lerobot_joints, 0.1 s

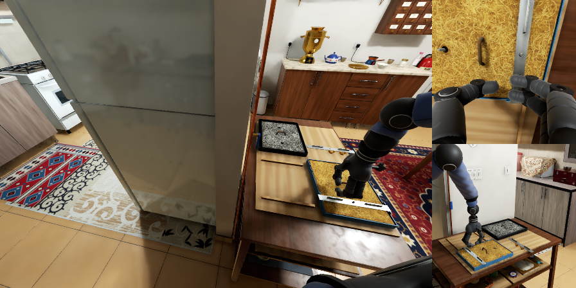R joints 3 120 -31 130 -51 7 -32, 409 -619 78, 0 1 -100, -91 42 0, 18, tips 0 -21 159, 15 20 160, -15 19 160. Torso joints 589. Base. Camera 134 -25 655, 75 -16 -64, -22 -98 0
{"j1.pos": 3.2, "j2.pos": 120.0, "j3.pos": -30.9, "j4.pos": 130.2, "j5.pos": -50.8, "j6.pos": 7.4, "j7.pos": -31.8, "grip.pos": 12, "thumb_x.pos": 0.0, "thumb_y.pos": -21.0, "thumb_z.pos": 158.6, "index_x.pos": 15.2, "index_y.pos": 19.6, "index_z.pos": 160.0, "middle_x.pos": -15.2, "middle_y.pos": 19.2, "middle_z.pos": 159.8, "t1.pos": 588.7, "forward.pos": 0.0, "left.pos": 0.0, "turn_left.pos": 0.0}

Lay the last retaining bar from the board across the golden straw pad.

{"j1.pos": -2.3, "j2.pos": 118.5, "j3.pos": -24.6, "j4.pos": 123.8, "j5.pos": -52.3, "j6.pos": 10.1, "j7.pos": -34.0, "grip.pos": 12, "thumb_x.pos": 0.0, "thumb_y.pos": -21.0, "thumb_z.pos": 158.6, "index_x.pos": 15.2, "index_y.pos": 19.7, "index_z.pos": 159.9, "middle_x.pos": -15.2, "middle_y.pos": 19.0, "middle_z.pos": 159.7, "t1.pos": 588.7, "forward.pos": 0.0, "left.pos": 0.0, "turn_left.pos": 0.0}
